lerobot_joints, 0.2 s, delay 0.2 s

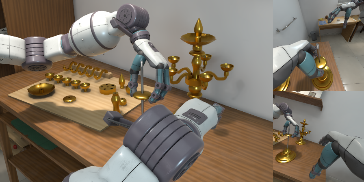R joints 28 44 34 112 85 -79 -9, 603 -497 277, 29 43 -86, 88 23 41, 119, tips 21 -14 152, 30 130 154, 6 130 155. L joints 88 14 -54 86 82 -81 7, 698 -167 232, -39 -14 -91, -47 88 7, 48, tips 21 -23 153, 34 -93 155, 9 -90 154. Torso joints 469. Base. Camera 236 -939 664, 45 79 -42, 86 -50 -3
{"right_j1.pos": 27.8, "right_j2.pos": 44.5, "right_j3.pos": 34.4, "right_j4.pos": 112.2, "right_j5.pos": 84.8, "right_j6.pos": -78.6, "right_j7.pos": -8.9, "right_grip.pos": 100, "right_thumb_x.pos": 21.3, "right_thumb_y.pos": -13.6, "right_thumb_z.pos": 151.9, "right_index_x.pos": 29.9, "right_index_y.pos": 129.6, "right_index_z.pos": 153.6, "right_middle_x.pos": 5.7, "right_middle_y.pos": 130.3, "right_middle_z.pos": 154.5, "left_j1.pos": 88.3, "left_j2.pos": 14.2, "left_j3.pos": -53.8, "left_j4.pos": 85.8, "left_j5.pos": 82.4, "left_j6.pos": -80.9, "left_j7.pos": 7.1, "left_grip.pos": 41, "left_thumb_x.pos": 20.7, "left_thumb_y.pos": -22.8, "left_thumb_z.pos": 153.1, "left_index_x.pos": 33.7, "left_index_y.pos": -92.8, "left_index_z.pos": 154.7, "left_middle_x.pos": 8.9, "left_middle_y.pos": -90.3, "left_middle_z.pos": 154.1, "t1.pos": 469.2, "forward.pos": 0.0, "left.pos": 0.0, "turn_left.pos": 0.0}

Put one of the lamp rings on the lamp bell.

{"right_j1.pos": 27.9, "right_j2.pos": 44.5, "right_j3.pos": 34.4, "right_j4.pos": 112.2, "right_j5.pos": 84.8, "right_j6.pos": -78.6, "right_j7.pos": -8.9, "right_grip.pos": 100, "right_thumb_x.pos": 21.2, "right_thumb_y.pos": -13.5, "right_thumb_z.pos": 151.9, "right_index_x.pos": 30.0, "right_index_y.pos": 129.5, "right_index_z.pos": 153.6, "right_middle_x.pos": 5.7, "right_middle_y.pos": 130.2, "right_middle_z.pos": 154.5, "left_j1.pos": 82.8, "left_j2.pos": 14.6, "left_j3.pos": -55.5, "left_j4.pos": 84.5, "left_j5.pos": 79.3, "left_j6.pos": -76.7, "left_j7.pos": 2.9, "left_grip.pos": 28, "left_thumb_x.pos": 21.7, "left_thumb_y.pos": -27.0, "left_thumb_z.pos": 152.6, "left_index_x.pos": 33.5, "left_index_y.pos": -90.7, "left_index_z.pos": 154.5, "left_middle_x.pos": 8.9, "left_middle_y.pos": -89.8, "left_middle_z.pos": 153.5, "t1.pos": 469.2, "forward.pos": 0.0, "left.pos": -0.1, "turn_left.pos": 0.0}
